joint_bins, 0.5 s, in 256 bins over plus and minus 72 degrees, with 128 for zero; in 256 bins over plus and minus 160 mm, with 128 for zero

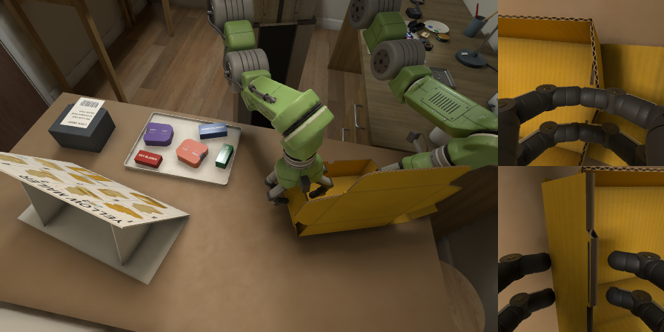R joints -4 5 50 63 122 159 32, 542 -119 103, 1 18 -98, 4 98 18, 46, tips 18 -32 131, 18 31 131, -18 31 131, -18 -32 131. L joints 2 16 45 42 136 155 30, 539 127 60, -23 -35 -91, -5 94 -35, 0, tips 18 4 129, 18 -6 130, -18 -6 129, -18 4 129. Torso joints 704. Base. Camera 802 -322 642, -54 17 -82, 21 98 6

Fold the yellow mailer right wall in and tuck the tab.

122 128 145 114 115 139 122 99 128 126 132 128 125 128 128 125 128 128 127 128 128 128 128 128 128 128 128 1 128 128 128 128 128 128 128 128 128 128 128 128 128 128 128 128
